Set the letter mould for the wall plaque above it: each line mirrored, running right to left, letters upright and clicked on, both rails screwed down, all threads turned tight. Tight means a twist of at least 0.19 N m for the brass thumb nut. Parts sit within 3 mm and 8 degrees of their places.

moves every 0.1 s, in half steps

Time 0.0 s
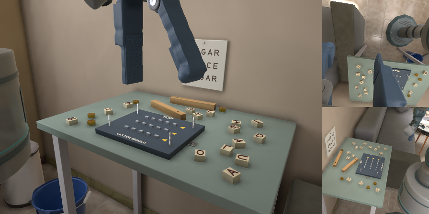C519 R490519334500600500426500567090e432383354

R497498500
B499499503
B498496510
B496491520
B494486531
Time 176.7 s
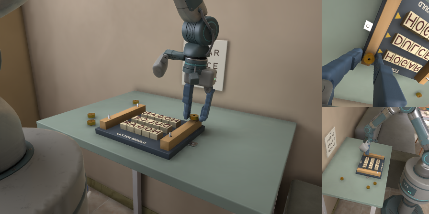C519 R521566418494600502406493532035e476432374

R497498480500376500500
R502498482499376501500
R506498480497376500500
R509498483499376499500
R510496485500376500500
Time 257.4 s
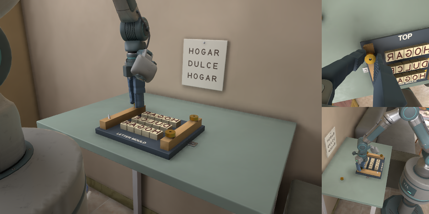C519 R480567444504600493539492408026e452431391

R483498497501624501500
R483498500501624501500
R486498503501624501500
R486498506503624500500
R489498508503624500500
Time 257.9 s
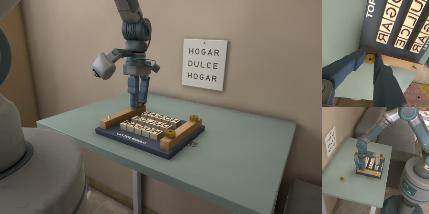C519 R476567444496600494437493423026e452431391

R490498510501624499500
R494498511500624500500
R496498513500624500500
R498498513501622499500
R503498511501622499500
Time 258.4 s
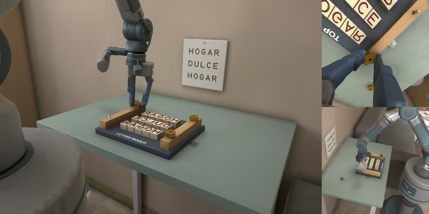C519 R475567447493600500402493520026e453431390

R506498511501624499500
R508498509501624499500
R510498507501624499500
R513498504501624499500
R513498502501624499500
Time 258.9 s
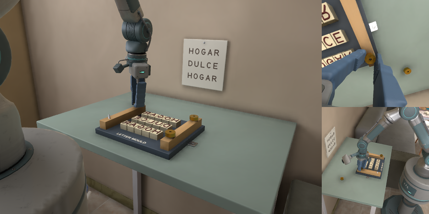C519 R477567450497600506472493596026e453431390

R513498499500624500500
R513498496499624499500
R511498492499624499500
R511498489499624499500
R509498486500624500500
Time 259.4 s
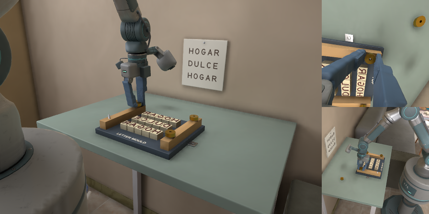C519 R481567449505600505572493569026e452430390

R506498486500624500500
R503498486500618500500
R500498489499588499500
R500498492500552500510
R499498496500522500509
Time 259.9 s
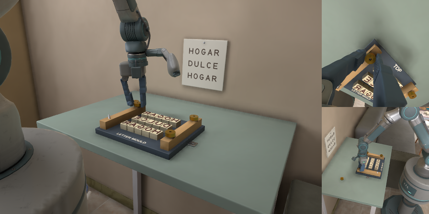C519 R482567447507600500599493492029e452430390

hold
hold
hold
hold
R500496506500452500500
